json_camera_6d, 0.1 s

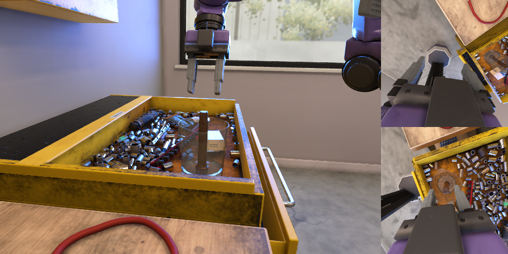R 31 -87 547, -9 100 -2, -97 -8 22, 49. L 192 -98 177, -2 96 29, -55 -26 80, 94. Camera 307, 2 -96 -30
{"right": {"position": [0.031, -0.087, 0.547], "rotation": [-0.219, -0.042, -0.975, -0.972, -0.081, 0.221], "gripper": 0.049}, "left": {"position": [0.192, -0.098, 0.177], "rotation": [-0.835, 0.147, -0.530, -0.549, -0.256, 0.795], "gripper": 0.094}}

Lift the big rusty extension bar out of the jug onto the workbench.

{"right": {"position": [0.029, -0.081, 0.546], "rotation": [-0.189, -0.058, -0.980, -0.978, -0.077, 0.193], "gripper": 0.049}, "left": {"position": [0.192, -0.098, 0.177], "rotation": [-0.835, 0.147, -0.530, -0.550, -0.256, 0.795], "gripper": 0.094}}
